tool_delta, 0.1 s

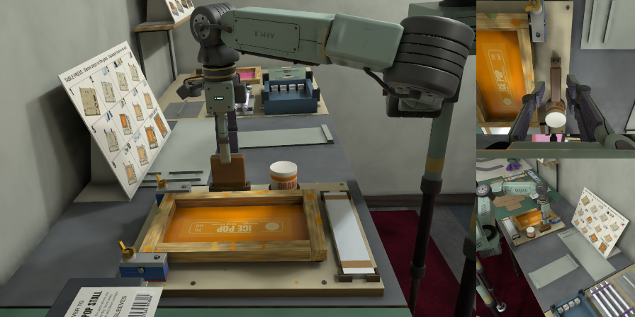R -47 331 763, 0 100 0, 7 0 100, 38. Base. Camera 454, -3 42 91, 100 7 0

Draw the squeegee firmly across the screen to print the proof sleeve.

R501500527500500500500 B500500500
